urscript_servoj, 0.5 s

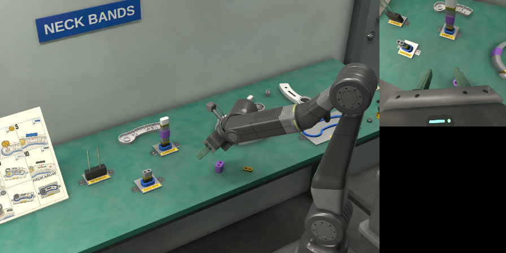R joints -34 7 111 -10 29 16, 461 172 900, 51 25 -82, 42 -91 -1, 54. Torso joints 271. Base. Camera -733 936 1974, 71 -42 -57, -51 -86 0
servoj([-0.5936, 0.1168, 1.9300, -0.1666, 0.5005, 0.2796])
rq_move(130)
set_torso([0.271])
set_base([0.000, 0.000, 0.0000])

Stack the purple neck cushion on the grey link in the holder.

servoj([-0.3850, 0.0937, 1.9514, 0.2267, 0.5291, -0.3628])
set_base([0.000, 0.000, -0.0005])
